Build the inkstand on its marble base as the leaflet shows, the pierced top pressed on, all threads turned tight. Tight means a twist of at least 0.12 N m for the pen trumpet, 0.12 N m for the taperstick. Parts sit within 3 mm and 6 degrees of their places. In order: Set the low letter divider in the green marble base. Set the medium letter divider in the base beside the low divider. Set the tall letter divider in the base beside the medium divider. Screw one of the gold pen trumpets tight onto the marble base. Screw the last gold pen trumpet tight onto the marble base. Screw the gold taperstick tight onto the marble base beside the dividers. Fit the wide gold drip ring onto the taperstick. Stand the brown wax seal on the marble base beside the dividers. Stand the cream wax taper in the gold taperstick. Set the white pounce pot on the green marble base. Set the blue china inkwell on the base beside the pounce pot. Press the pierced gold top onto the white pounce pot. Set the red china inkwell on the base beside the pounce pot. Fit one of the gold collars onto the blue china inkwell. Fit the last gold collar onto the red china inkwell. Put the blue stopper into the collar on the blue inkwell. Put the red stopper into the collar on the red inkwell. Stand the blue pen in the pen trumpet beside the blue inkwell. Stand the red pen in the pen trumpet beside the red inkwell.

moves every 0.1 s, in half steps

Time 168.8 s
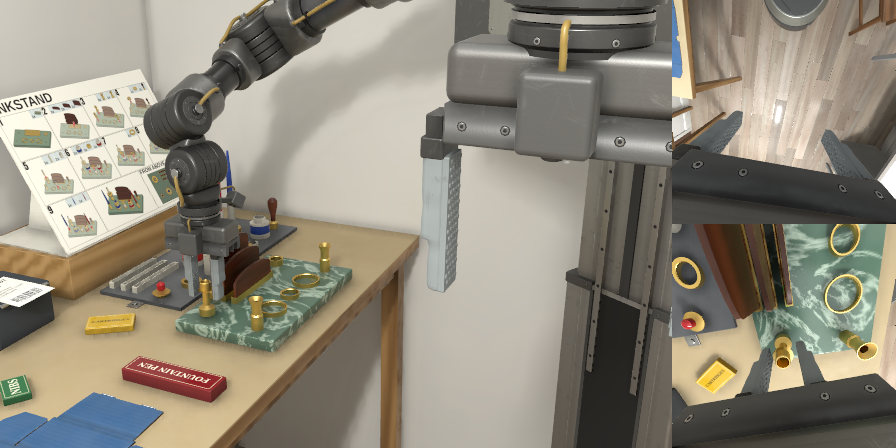C521 R443639534500600500593500464034e465543585 L525548336500600500589500455110e584466350

R500498500500380500500e489482496
R502500502500380500500
R500500500500380500500
R500500500500378502500
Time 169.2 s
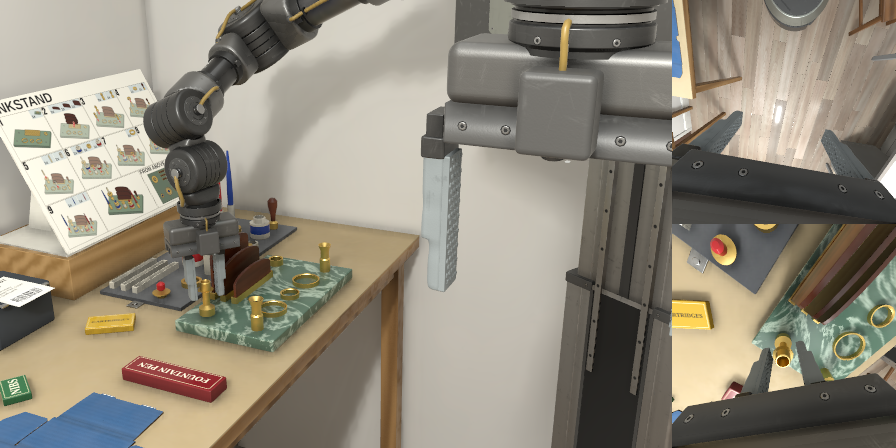C521 R443639534500600500586500551034e463540584 L525548336500600500589501455110e584466349

R500500500500378502500
R500500502500378500500
R500500500500380500500
R500498498500380500500
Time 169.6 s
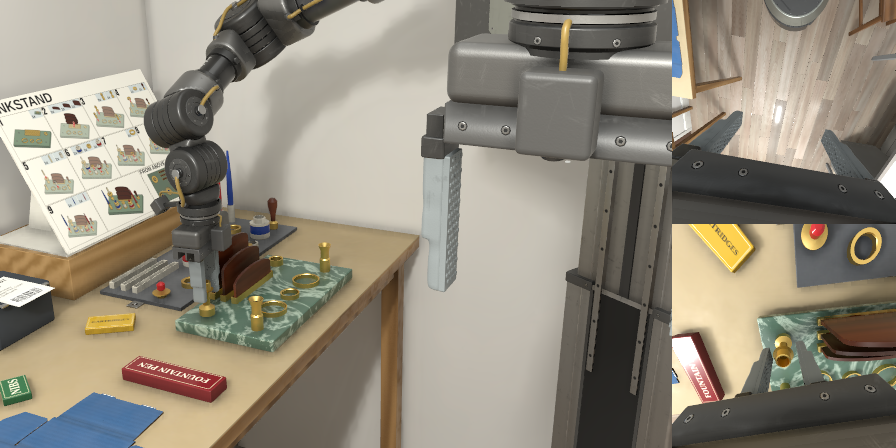C521 R443639534500600500521500598034e462538583 L525548337500600500589501455110e584466349

R500498500500380500500
R500500500500380500500e489482494
R500500500500380500500
R500500500500378500500
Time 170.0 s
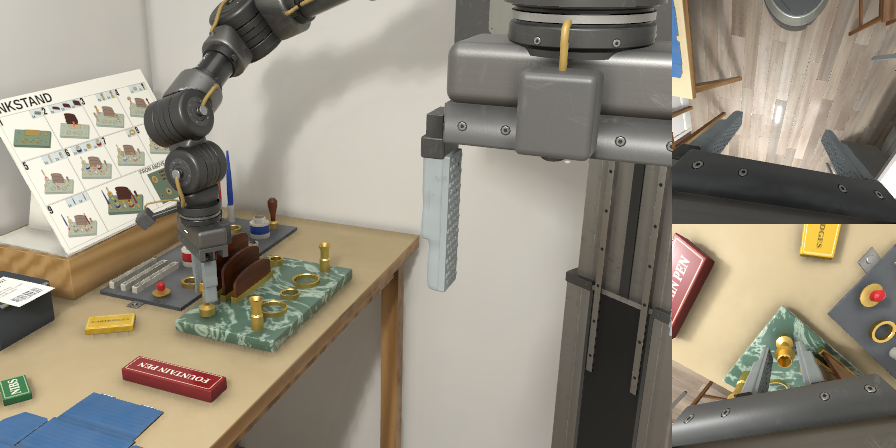C521 R443639534500600500444500583034e460535582 L525548337500600500589501455110e584466349

R502500500500380500500
R502500500500380500500
R500498500500380500500
R500500500500380500500
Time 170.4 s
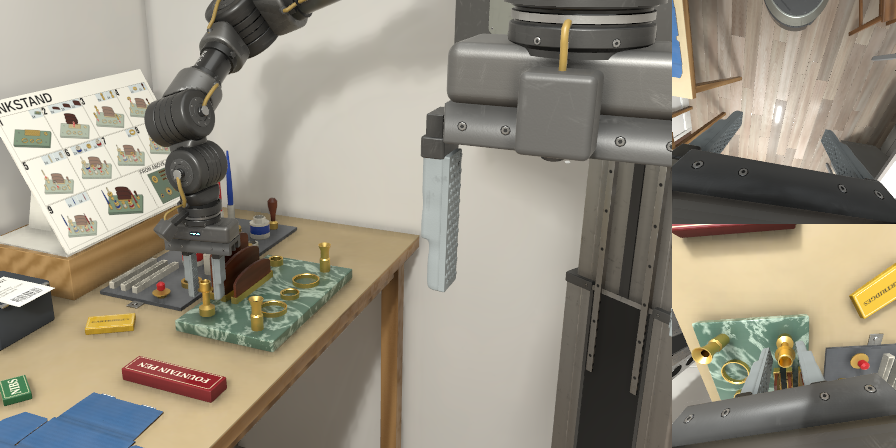C521 R443639534500600500404500526034e458533581 L525548337500600500589501455110e584466349

R500500500498380500500
R500500500500408500500
R500498500500450500500
hold
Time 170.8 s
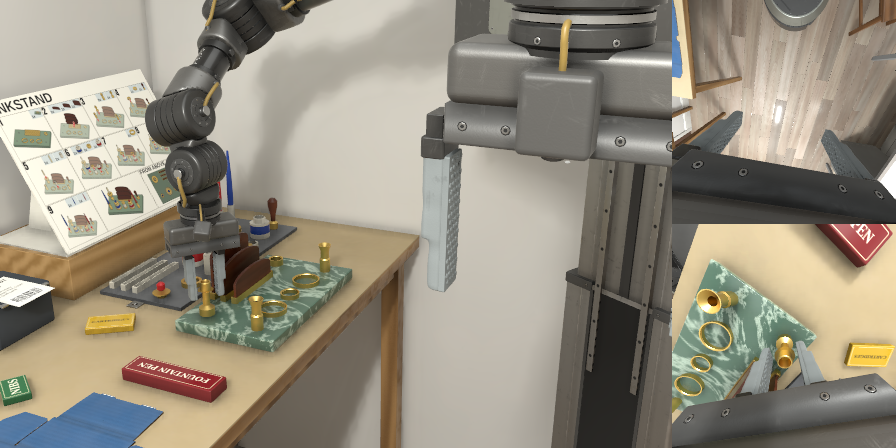C521 R443639534500600500409500458034e457532581 L525548337500600500589501455110e584466349

R500500500500498500485
hold
hold
hold
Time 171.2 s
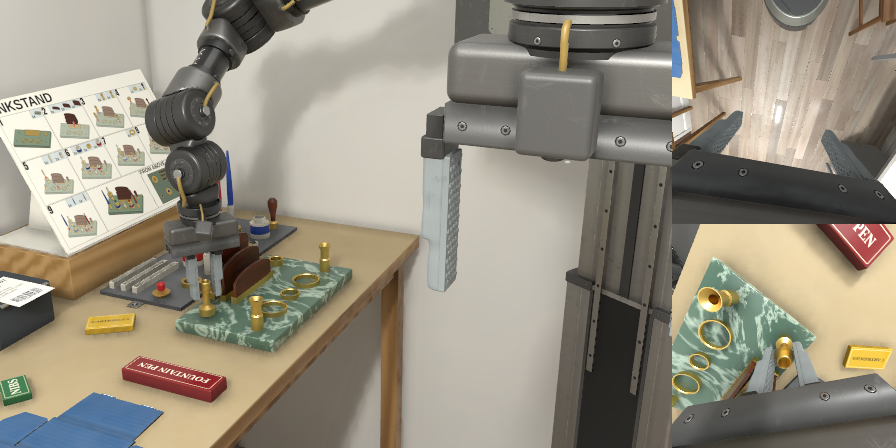C521 R443639534500600500410500456026e457532580 L525548336500600500589501455110e584466349

hold
R502500500500530500500
R502500500500574500500
R502500500500608500490
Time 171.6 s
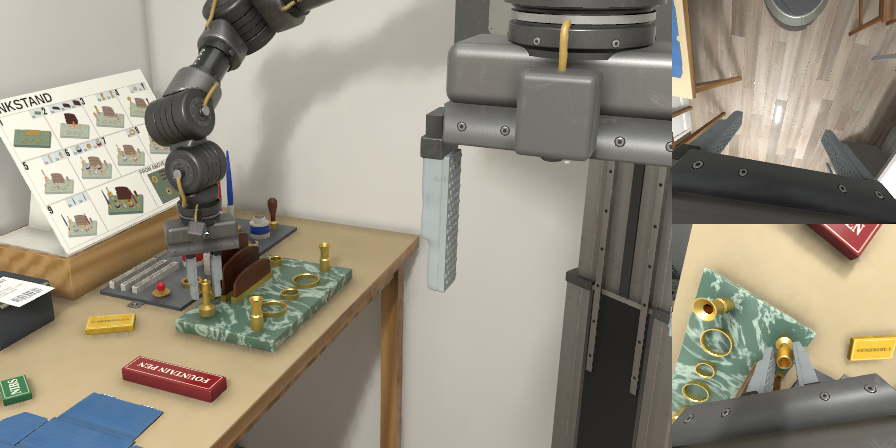C521 R443639534500600500403500475025e458532581 L525548336500600500589500455110e584466349

R502500500500620500500e505508505
R502500500500624500500
R502500500500626500500
R504500501500624500500
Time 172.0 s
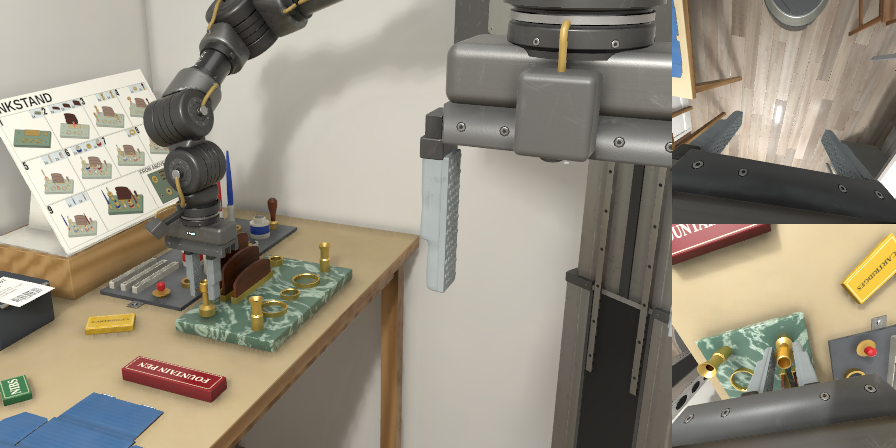C521 R442639534500600500416500554025e459534582 L525548336500600500589500455110e584466350

R504500501500624500500
R504500501500624500500
R504500501500624500500
R504500501500624500500e505508505
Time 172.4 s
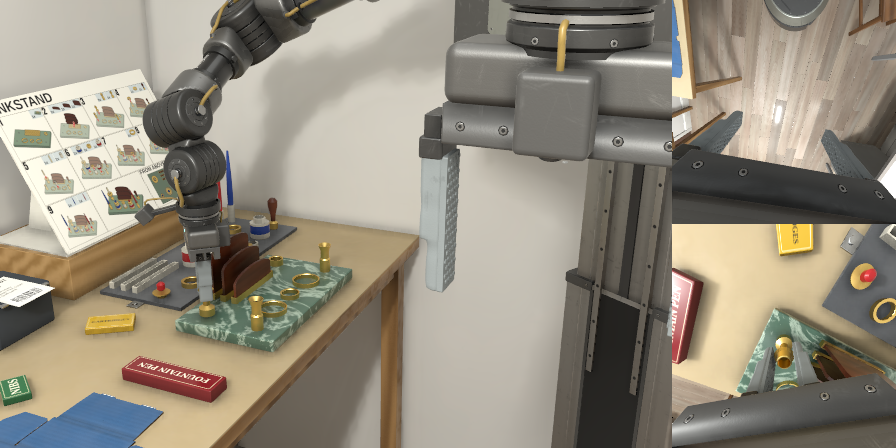C521 R442639534500600500483500599025e461537583 L525548336500600500589500455110e584466350

R504498499500624500500
R504498499500624500500
R504498499500624500500
R504498499500624500500
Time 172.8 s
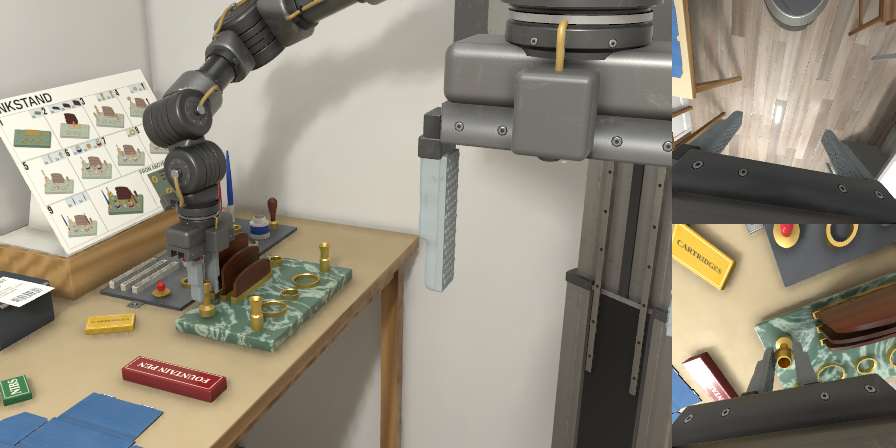C521 R442639535500600500562500578025e462539584 L525548337500600500589500455110e584466350

R505498497498624500500
R505498497498624500500
R505498497500624500500
R503498496500624500500
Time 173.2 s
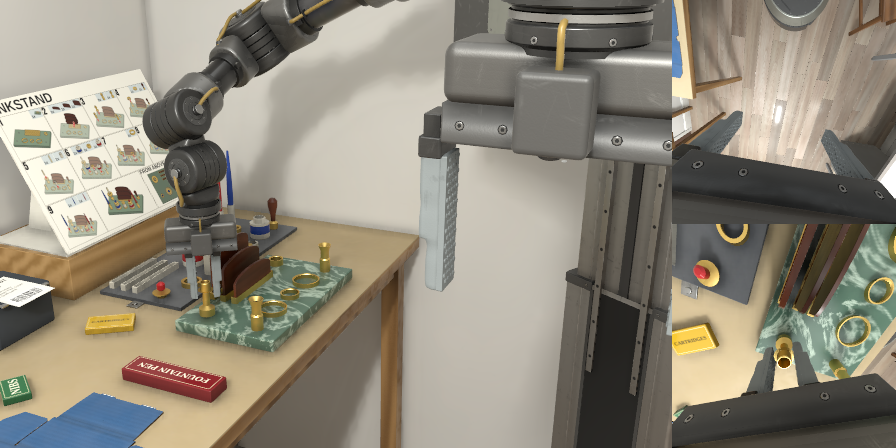C521 R443639535500600500600500507025e464542584 L525548337500600500589500455110e584466350

R503498496500624500500e506508501
R503498496500624500500
R503498496500624502500
R500498498500622502500
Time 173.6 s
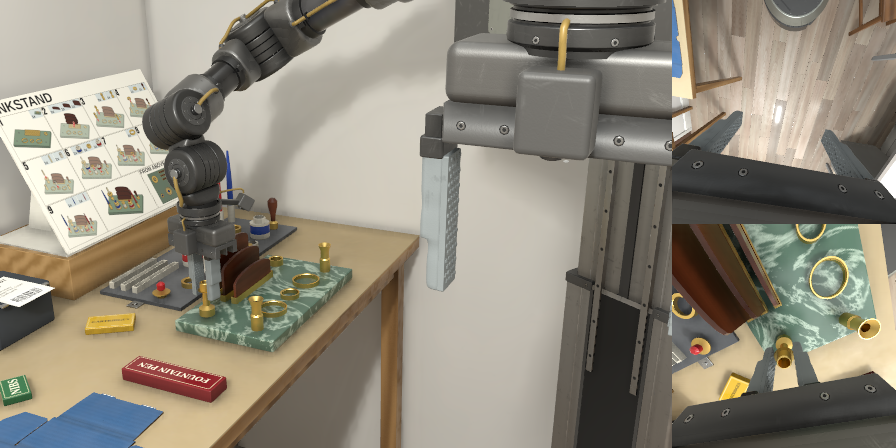C521 R443639535500600500572500431025e465544585 L525548337500600500589500455110e584466350

R500498498500624502500
R500498498500624500500
R500498498500622500500
R500498498500596500500
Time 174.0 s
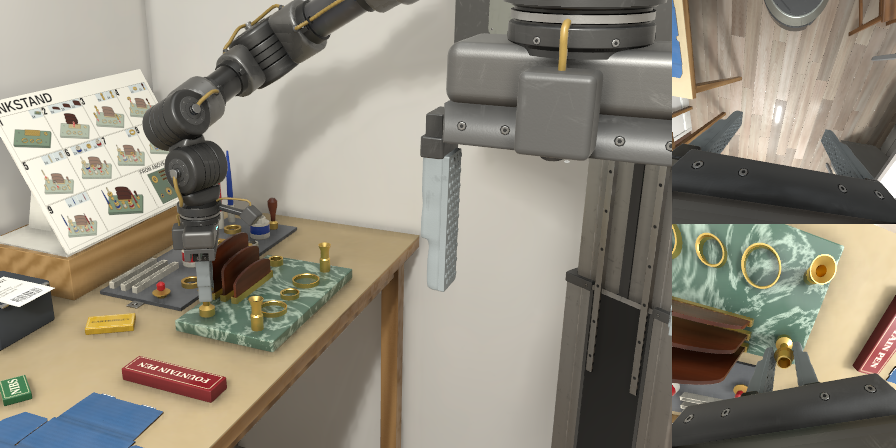C521 R443639534500600500497500400025e467547585 L525548337500600500589500455110e584466350

R500498500500550500500
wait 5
R500496500
hold
hold
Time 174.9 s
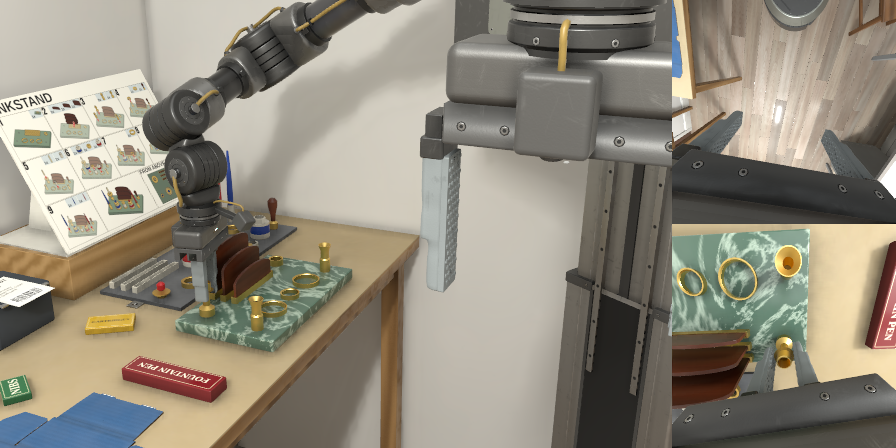C521 R443639534500600500476500403025e468548585 L525548337500600500589500455110e584466350

R500496500500500500510
R500496500500500500509
hold
hold
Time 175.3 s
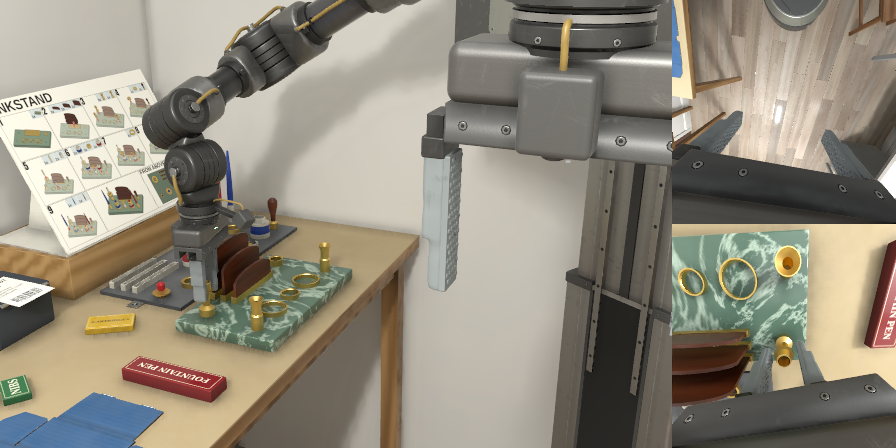C521 R443638534500600500476500403034e468548585 L525548336500600500589501455110e584466350

R502500500500490500500
R500500500500450500500
R500500500500408500500e490484500
R500500500500382500500
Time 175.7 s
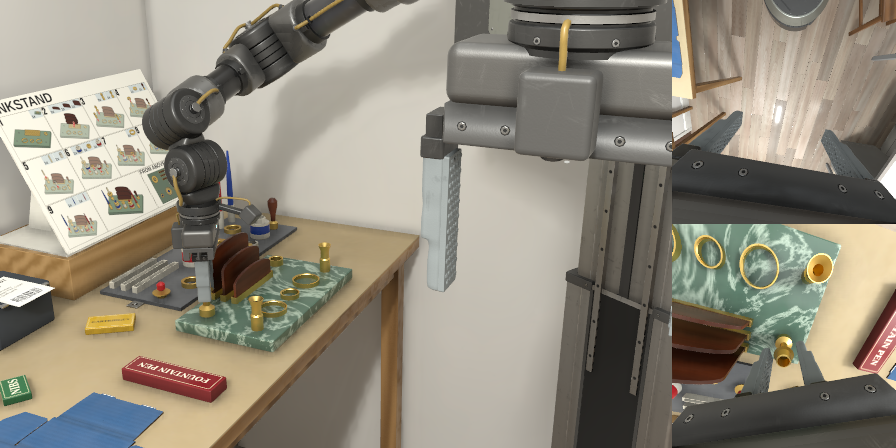C521 R443638534500600500516500401034e467547585 L525548337500600500589500455110e584466350

R502500500500378500500
R500500500500376500500
R500500500500376500500
R500498500500376500500
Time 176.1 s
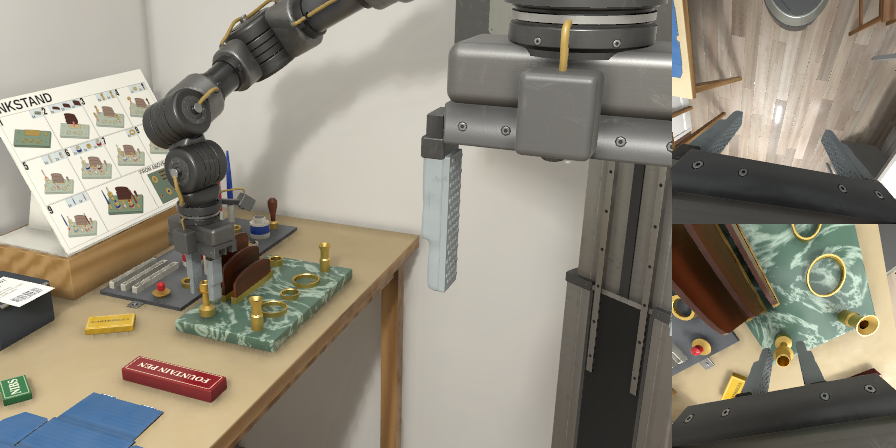C521 R443638534500600500584500445034e465544585 L525548337500600500589501455110e584466350

R502500500500376500500
R500500500500378500500
R500500500500376500500
R500498500500376500500e489482496
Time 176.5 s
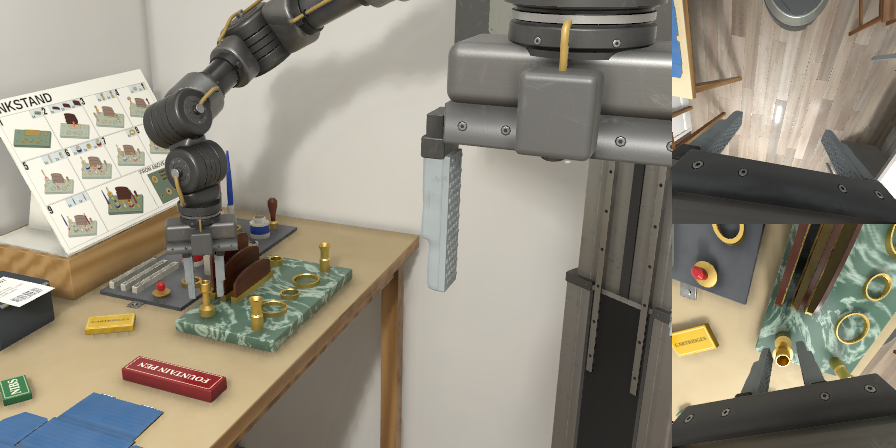C521 R443638534500600500597500525034e464542584 L525548336500600500589501455110e584466350

R500498500500378500500
R500500500500378500500
R500500500500376500500
R500500500500376500500
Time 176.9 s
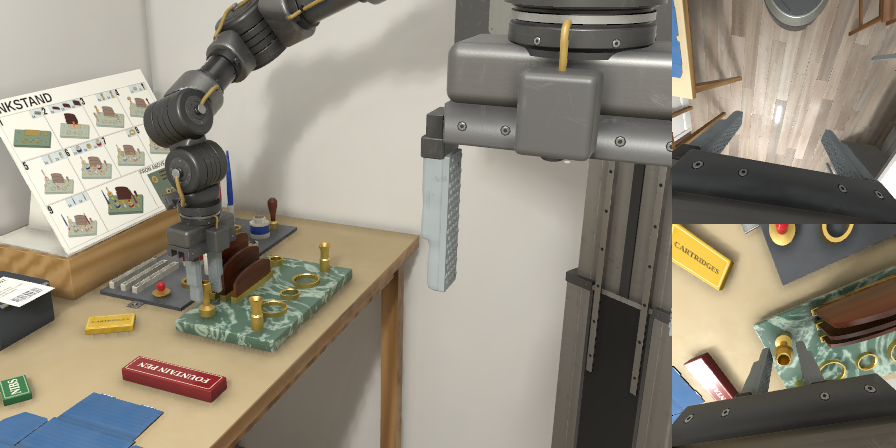C521 R443638534500600500556500583034e462539584 L525548337500600500589501455110e584466350

R500500500500376500500
R500500500500376500500
R500498500500376500500
R500498500500376500500e490482496
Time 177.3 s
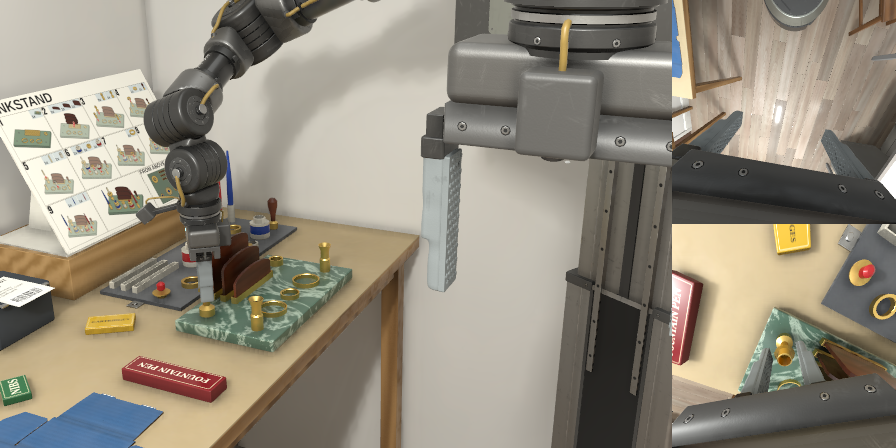C521 R443638534500600500466500594034e461537583 L525548337500600500589501455110e584466350

R502500500500378500500
R500500500500378500500
R500500500500378500500
R500500500500376500500
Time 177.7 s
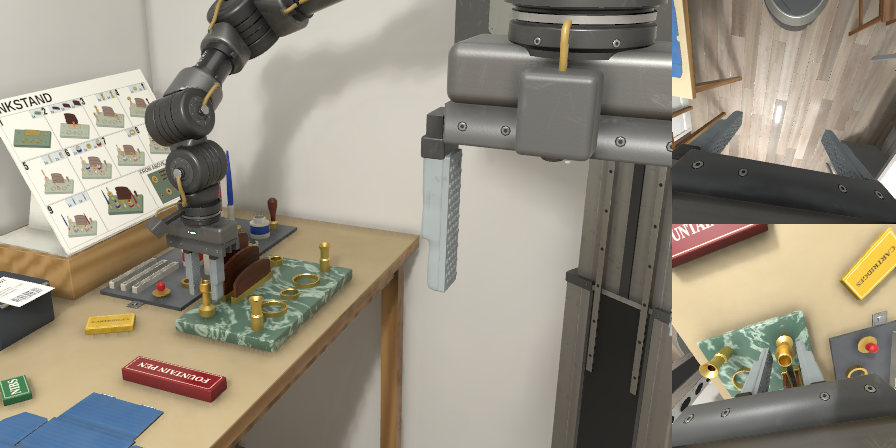C521 R443638534500600500408500539034e459534582 L525548336500600500589501455110e584466349

R500500500500378500500
R500500500500376500500
R500498500500388500500
R502498500500426500500
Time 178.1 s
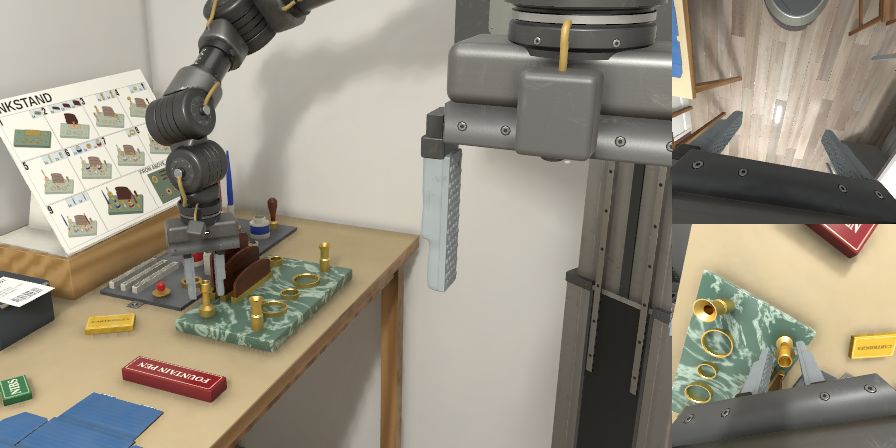C521 R443638534500600500405500469034e458532581 L525548337500600500589501455110e584466349

R500500500
hold
R500500500500500498485
R500500500
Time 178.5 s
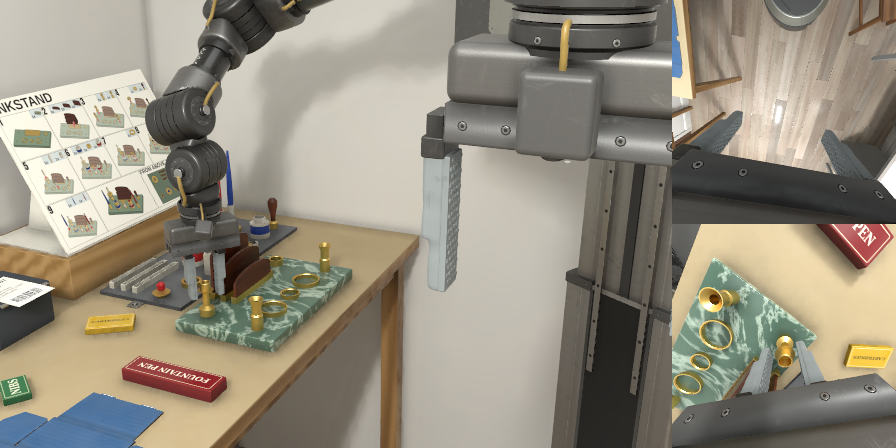C521 R443638534500600500410500456029e458532581 L525548337500600500589501455110e584466349

hold
R502502500
R502502500500512500500
R502502500500552500500e500500500
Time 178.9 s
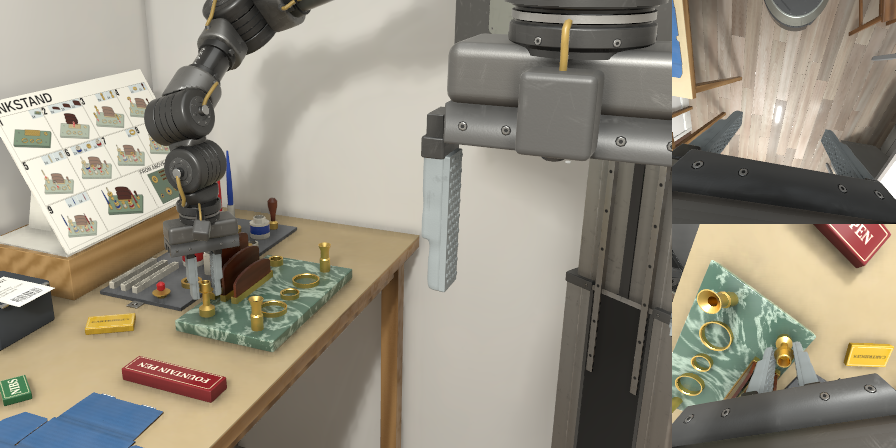C521 R443638534500600500408500461025e458532581 L525548336500600500589501455110e584466349

R502502500500594500490
R502502500500618500500
R502502500500622500500
R502502500500624500500
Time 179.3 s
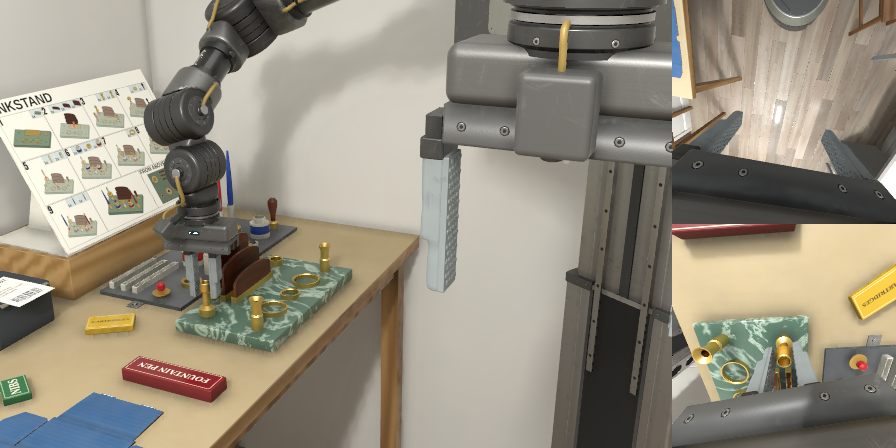C521 R442638534500600500407500536025e459533582 L525548336500600500589500455110e584466349

R504502501500626500500
R504502501500626500500
R504502501500626500500
R504502501500624500500
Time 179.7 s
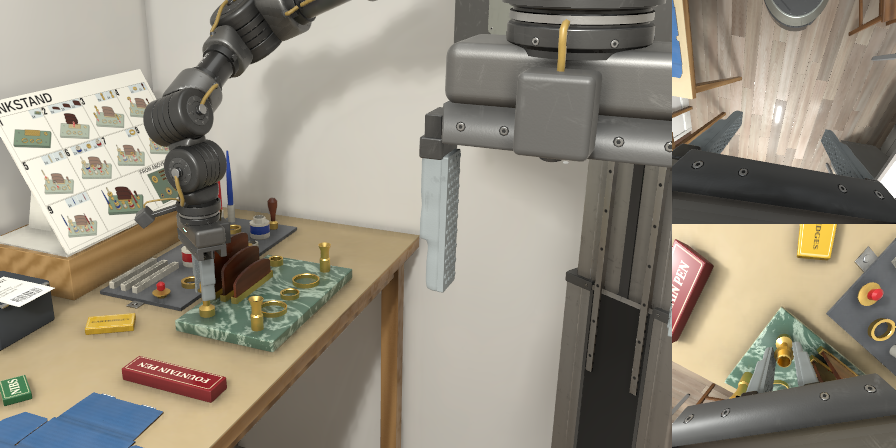C521 R442638534500600500464500593025e460536583 L525548336500600500589500455110e584466349

R504502501500624500500
R504502499500624500500e504510501
R504502499500626498500
R504500499500624498500
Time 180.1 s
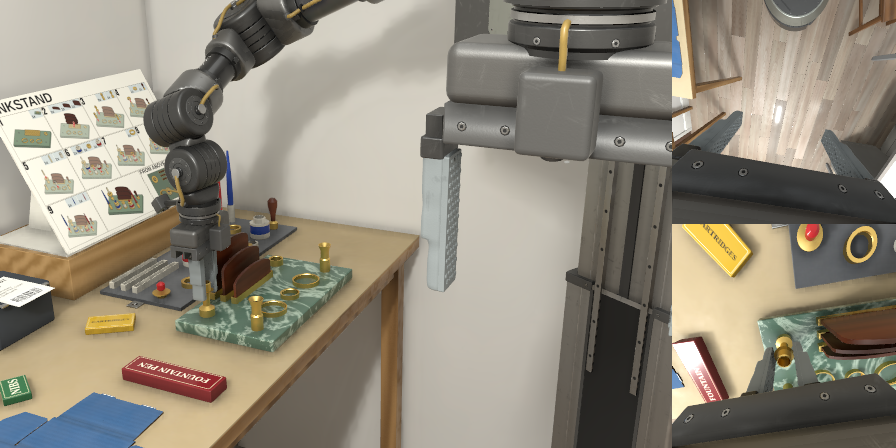C521 R442638534499600500535500594025e461538583 L525548337500600500589500455110e584466350

R504500499500626498500
R504500499500624500500
R504500499500624500500
R504500499498624500500
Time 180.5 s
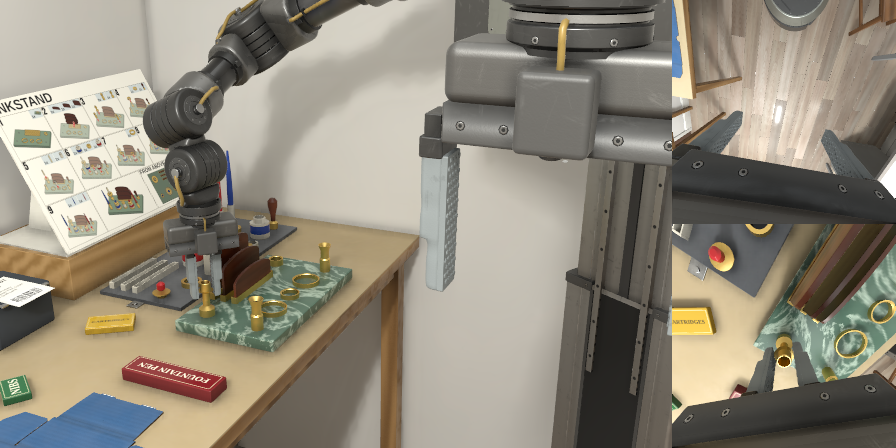C521 R442638535500600500596500527025e463541584 L525548337500600500589500455110e584466350

R503500496498626500500
R503500496498624500500
R502500498500624500500
R502500498500624500500e506510501
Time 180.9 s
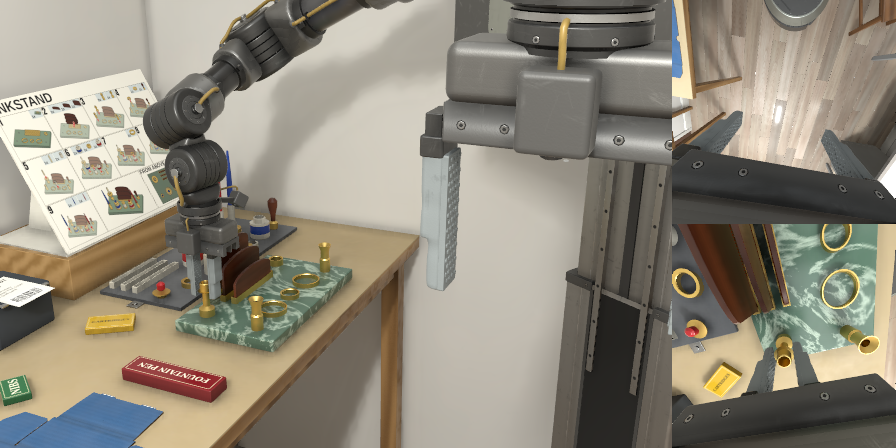C521 R443639535500600500585500447025e465544585 L525548337500600500589500455110e584466350

R502500498500626500500
R502500498500624500500
R500500498500624500500
R500500498500624500500
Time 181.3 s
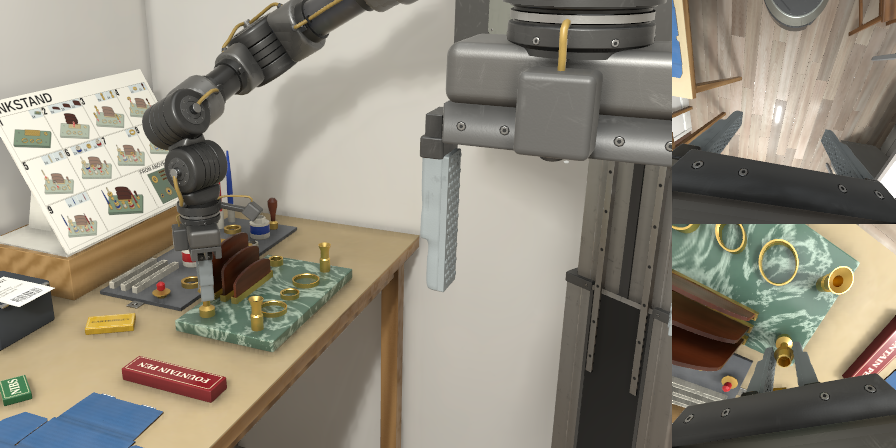C521 R443639534500600500517500402025e467546585 L525548337500600500589500455110e584466350

R500500498500614500500
R500500498500572500500
R500500500500530500500
hold
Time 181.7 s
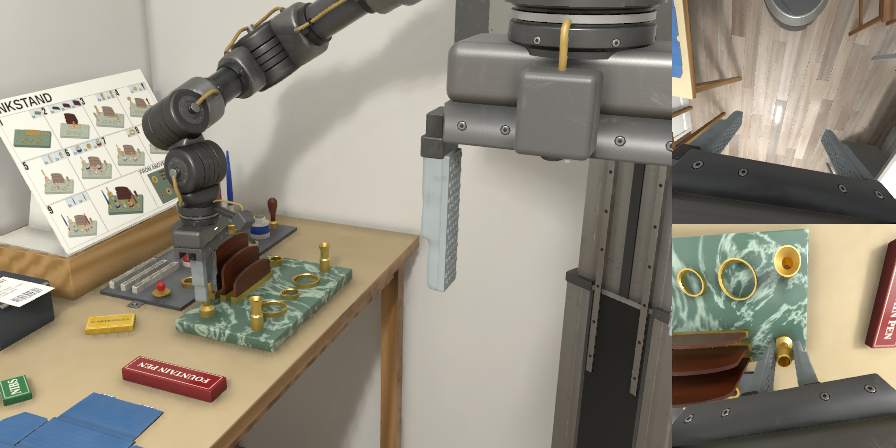C521 R443639534500600500475500403025e468548585 L525548337500600500589501455110e584466350

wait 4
R500502500
hold
hold
R500502500500500500510
R500502500500500500509
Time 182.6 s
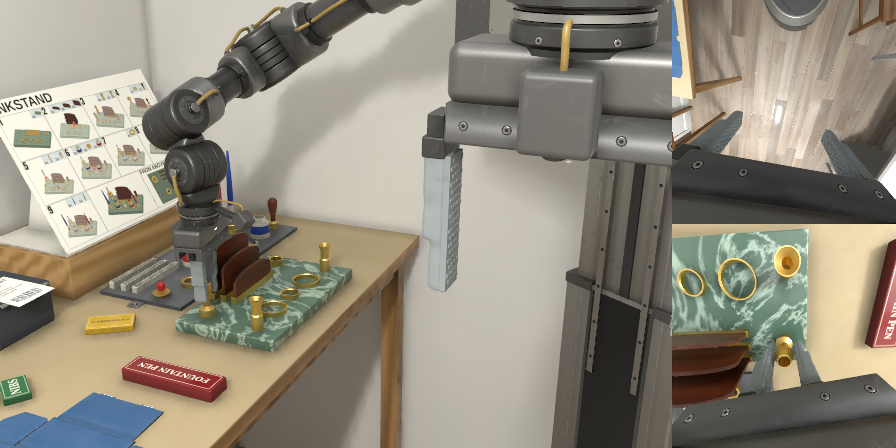C521 R443639534500600500475500403035e468548585 L525548337500600500589501455110e584466350

hold
hold
hold
R502500500500472500500
R502500500500428500500
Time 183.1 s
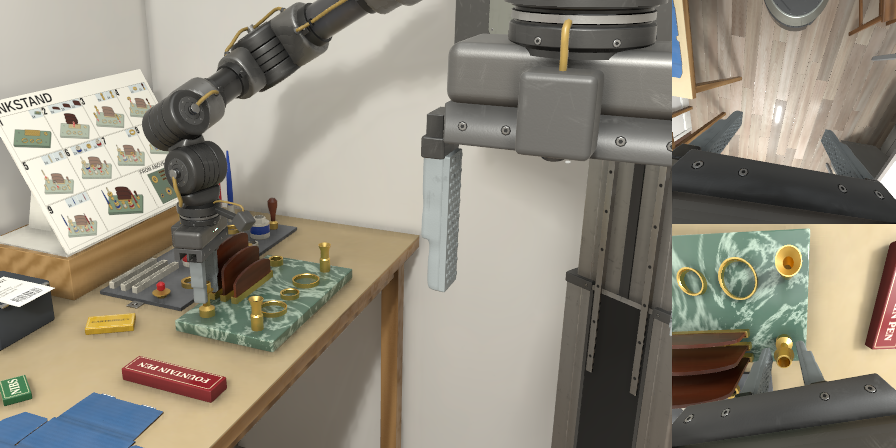C521 R443639534500600500476500403034e468548585 L525548336500600500589501455110e584466350

R500498500500392500500e490482500
R498498500500378500500
R500500500500376500500
R500500500500378500500
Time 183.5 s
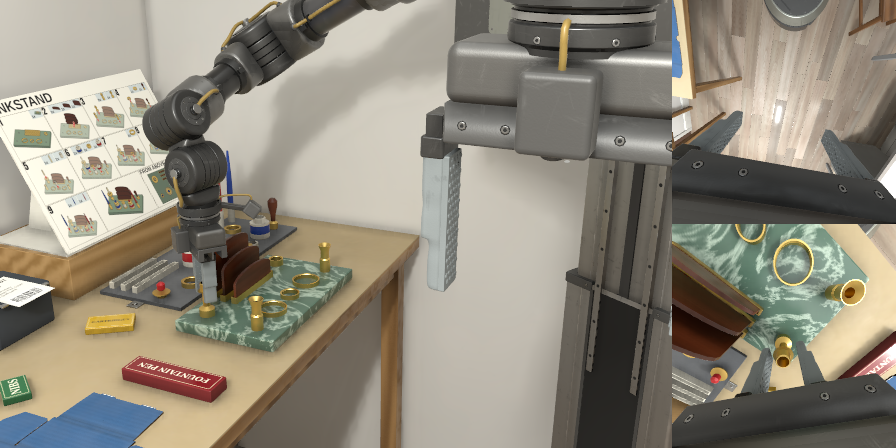C521 R443639534500600500553500415034e466545584 L525548337500600500589500455110e584466350

R500500500500376500500
R500498500498376500500
R502500500500376500500
R500500500500376500500
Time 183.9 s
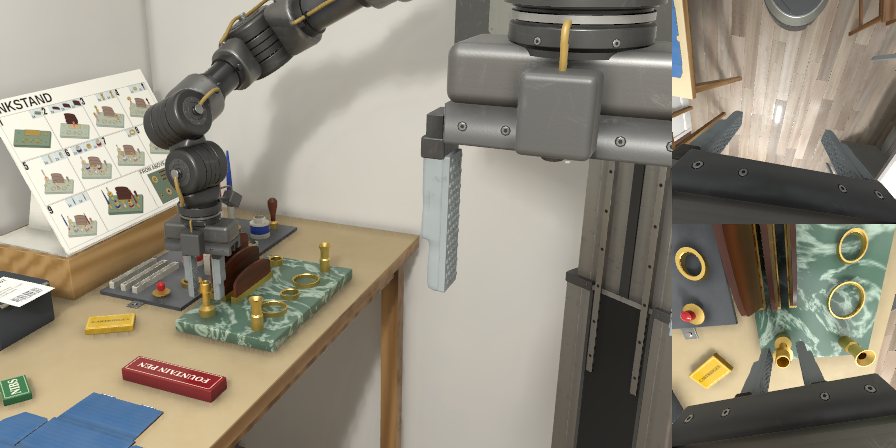C521 R443639534500600500598500482034e465543585 L525548337500600500589501455110e584466350

R500500500500376500500e489482496
R500498500500378500500
R500498500500378500500
R500500500500376500500
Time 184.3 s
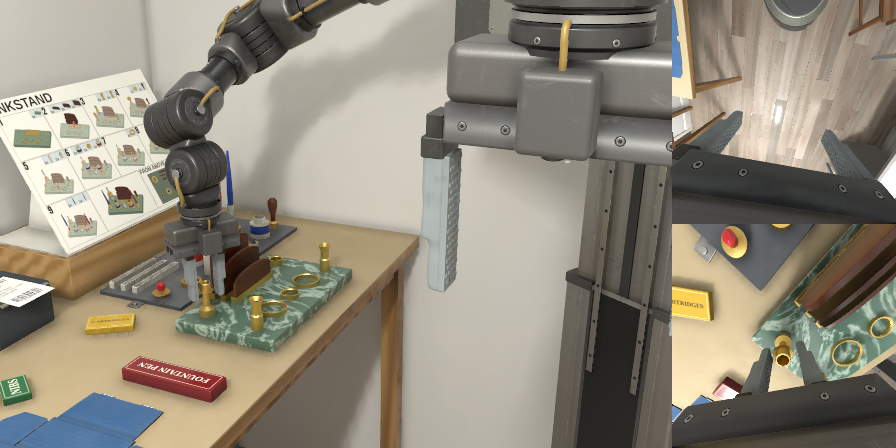C521 R443639534500600500579500561034e463540584 L525548336500600500589501455110e584466349

R500500500500376500500
R500500500500376500500
R500500500500376500500
R500500500500376500500
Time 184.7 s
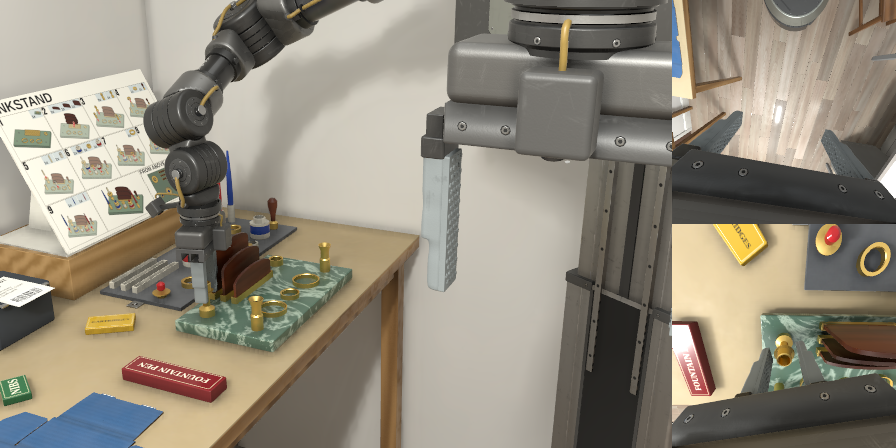C521 R443639534500600500508500600034e461538583 L525548337500600500589501455110e584466349

R500500500500376500500
R500498500500378500500e489480496
R500500500500376500500
R500500500500376500500
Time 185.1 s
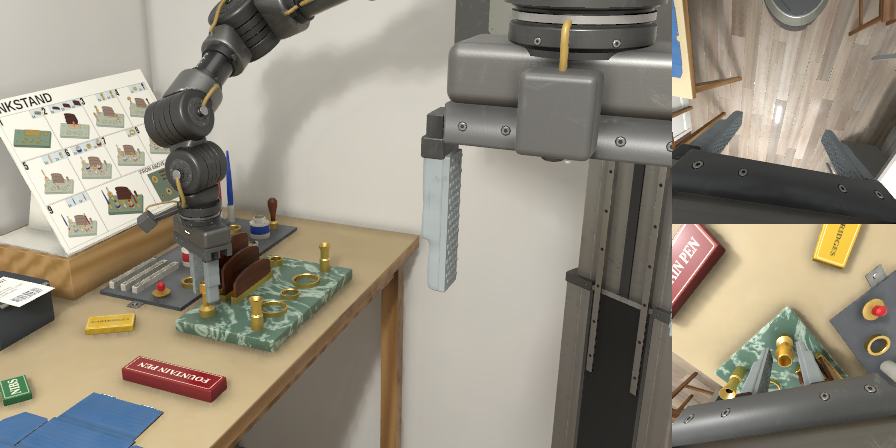C521 R443639534500600500432500573034e459535582 L525548337500600500589501455110e584466350

R502500500500376500500
R500498500500376500500
R500500500500378500500
R500500500500378500500
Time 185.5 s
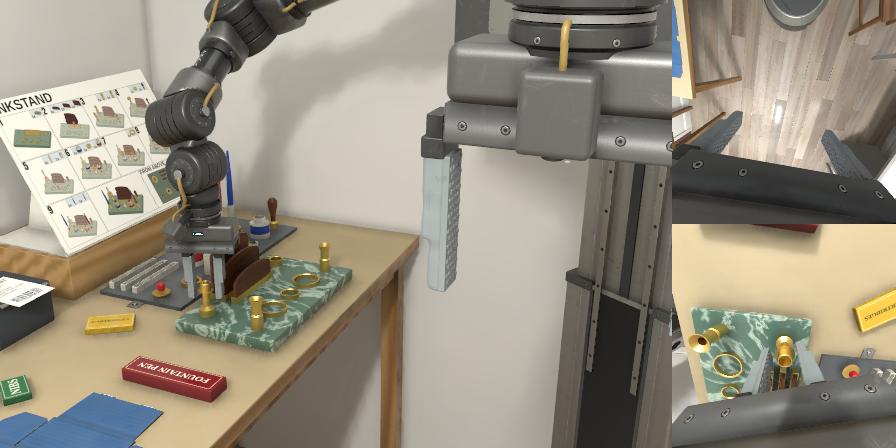C521 R443639534499600500400499499034e458533581 L525548337500600500589501455110e584466350

R502500500500404498500
R500498500500450500500
hold
R500500500500498500485
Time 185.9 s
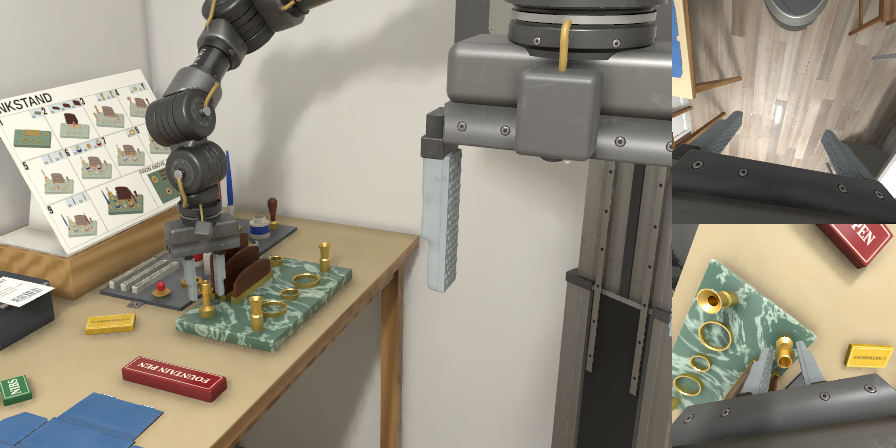C521 R443639534499600500410500457034e457532581 L525548336500600500589501455110e584466350

hold
R500502500
hold
hold
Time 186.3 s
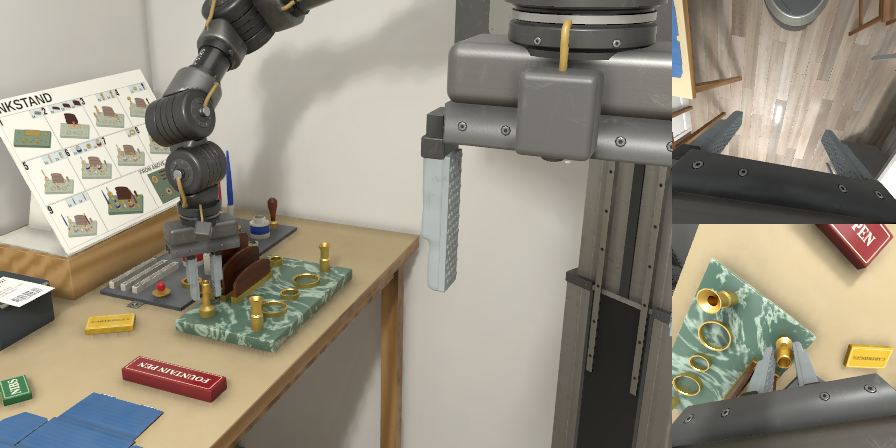C521 R443639534500600500410500457025e457532580 L525548336500600500589501455110e584466350

R502502502500530500500
R502502502500574500500
R502502502500610500490
R502502502500622500500
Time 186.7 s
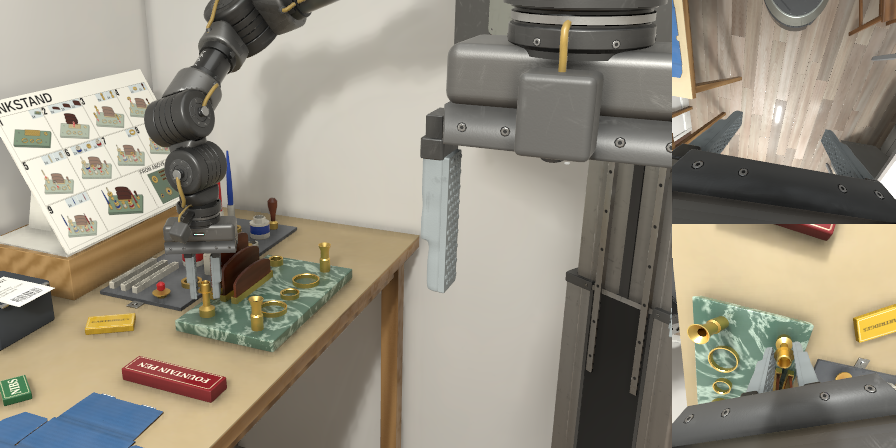C521 R442639534500600500400500506025e458533581 L525548336500600500589500455110e584466350

R502502502500624500500e506508503
R504502501500626500500
R504502501500624500500
R504502501500624500500
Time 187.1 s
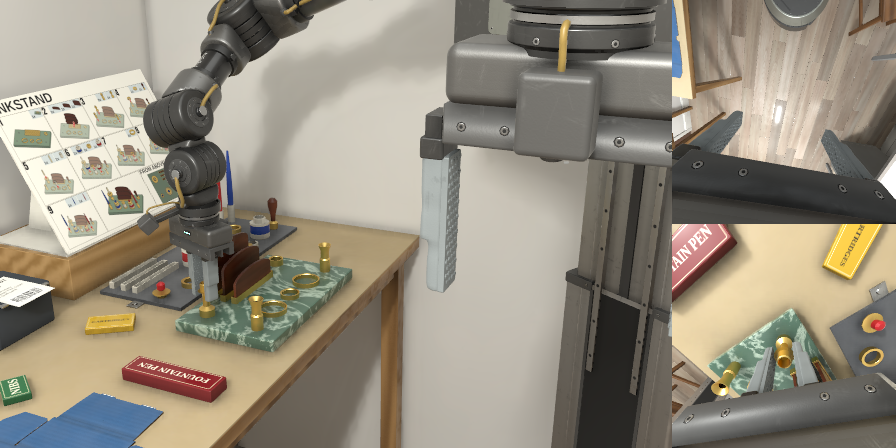C521 R442639534500600500437500578025e459535582 L525548337500600500589500455110e584466349

R504502501500626500500
R506502501500626500500
R506502501500626500500
R506502499500624500500
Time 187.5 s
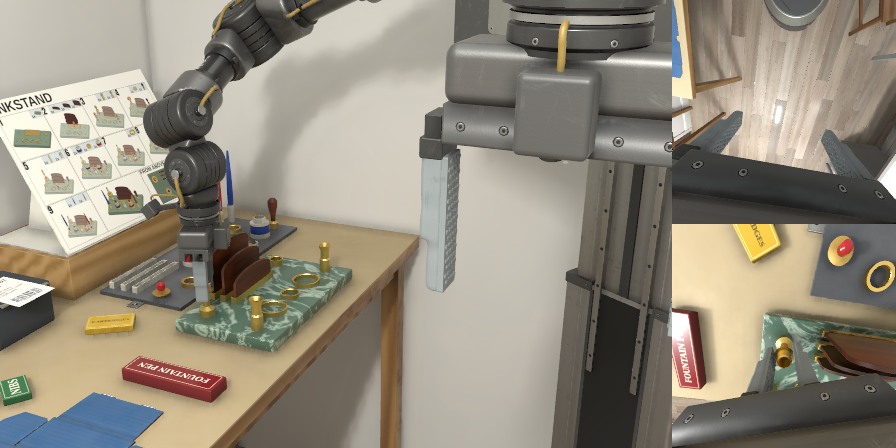C521 R442639534499600500516500599025e461538583 L525548337500600500589500455110e584466349

R506502499498624500500
R506502499498624500500e506510503
R505502497498626498500
R505502497498626498500
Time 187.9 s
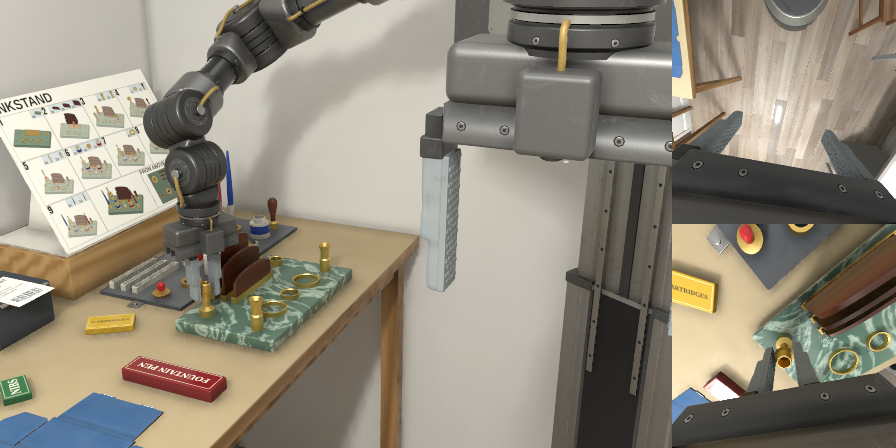C521 R442639535500600500584500555025e462540584 L525548337500600500589500455110e584466350

R505500497498626500500
R505500497500624500500
R503500496500624500500
R503500496498624500500
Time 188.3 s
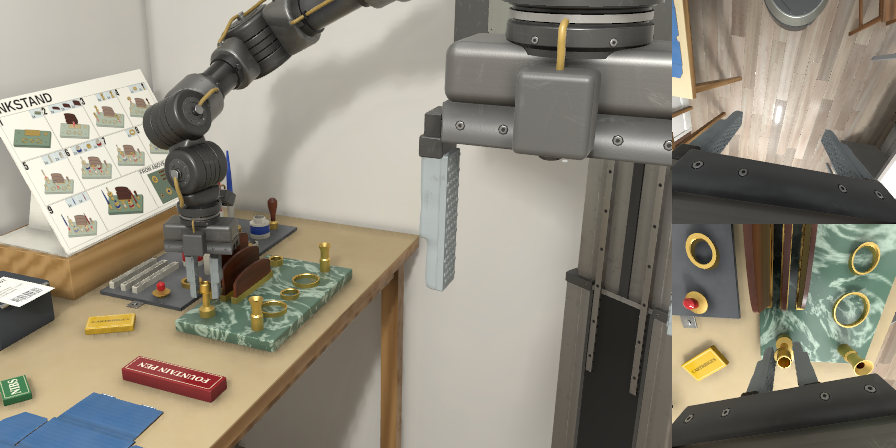C521 R443639535500600501597500475025e464543584 L525548337500600500589500455110e584466350

R503500496498626500500
R503500496498626500500
R501500496500626500500e506510499
R501500496500624500500
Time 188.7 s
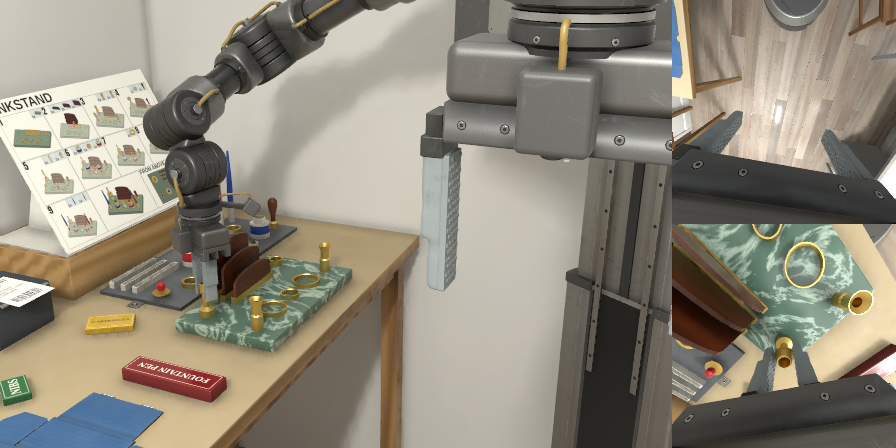C521 R443639535500600500546500411025e466545585 L525548337500600500589500455110e584466350

R500500498500622500500
R500500498500624500500
R500500498500596500500
R500500500500550502500
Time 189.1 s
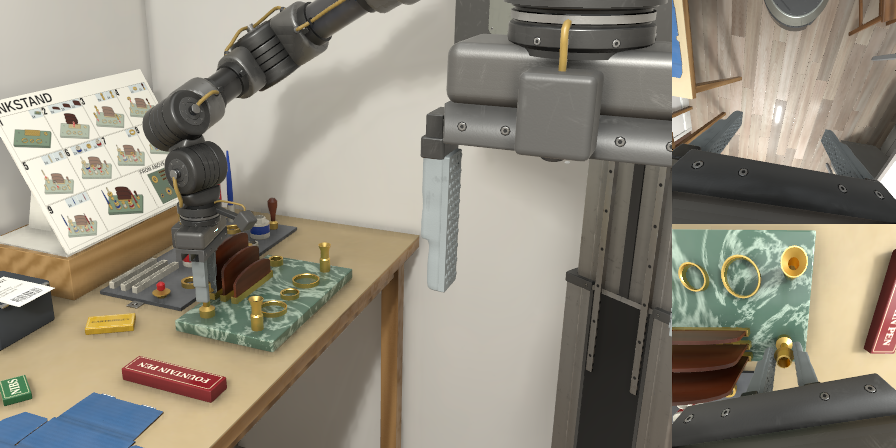C521 R443639534500600500477500403025e468548585 L525548336500600500589500455110e584466349

hold
R500500500500502500500
hold
hold
R500500500500500500510
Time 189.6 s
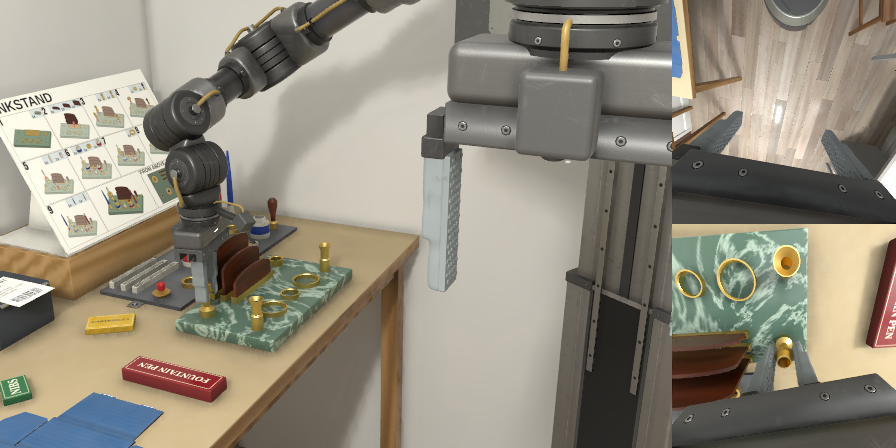C521 R443639534500600500474500403025e468548585 L525548337500600500589501455110e584466349

R500500500500500500509
hold
hold
R500500500500490500500
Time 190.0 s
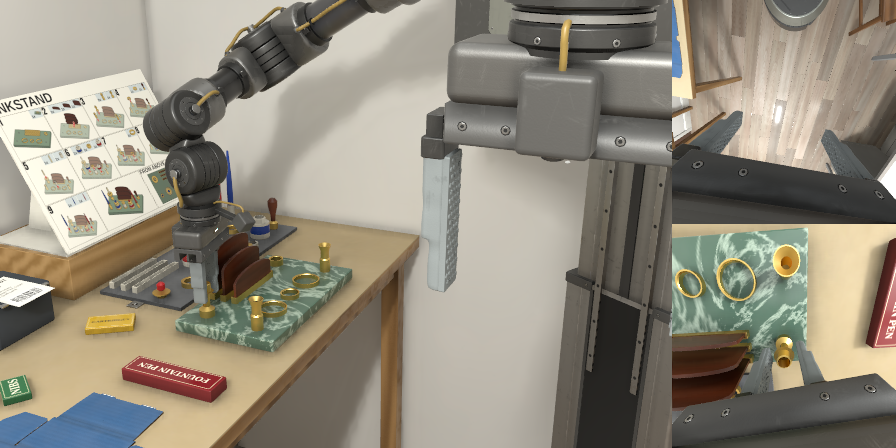C521 R443639534500600500474500403034e468548585 L525548336500600500589501455110e584466349

R500500500500450500500
R500500500500406500500
R500500500500382500500
R500500500500378500500
